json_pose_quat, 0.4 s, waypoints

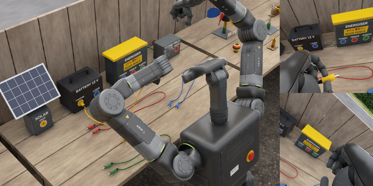R 456 -213 451, 0 0 -100, 100 0 0, 10, tips 18 29 107, 18 65 108, 6 43 74, -10 40 66, -22 39 59. L 452 -38 228, 6 -42 -91, -96 -26 6, 1, tips 18 -34 106, 20 -57 108, 7 -45 63, -10 -42 56, -22 -42 51. Base. Camera -469 922 1236, 56 -54 -63, -69 -72 0
{"right": {"position": [0.456, -0.213, 0.451], "rotation": [0.002, -0.707, -0.707, 0.000], "gripper": 0.010, "thumb": [0.018, 0.029, 0.107], "index": [0.018, 0.065, 0.108], "middle": [0.006, 0.043, 0.074], "ring": [-0.010, 0.040, 0.066], "little": [-0.022, 0.039, 0.059]}, "left": {"position": [0.452, -0.038, 0.228], "rotation": [0.152, 0.779, -0.588, 0.154], "gripper": 0.001, "thumb": [0.018, -0.034, 0.106], "index": [0.020, -0.057, 0.108], "middle": [0.007, -0.045, 0.063], "ring": [-0.010, -0.042, 0.056], "little": [-0.022, -0.042, 0.051]}, "base": [0.000, 0.000, 0.000]}

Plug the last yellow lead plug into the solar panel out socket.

{"right": {"position": [0.457, -0.213, 0.450], "index": [0.017, 0.065, 0.108], "ring": [-0.010, 0.041, 0.066], "little": [-0.021, 0.039, 0.059]}, "left": {"position": [0.494, 0.051, 0.225], "rotation": [0.156, 0.871, -0.438, 0.160], "gripper": 0.000, "thumb": [0.019, -0.038, 0.104], "index": [0.020, -0.052, 0.106], "ring": [-0.011, -0.043, 0.055], "little": [-0.021, -0.042, 0.051]}, "base": [0.000, 0.000, -0.001]}
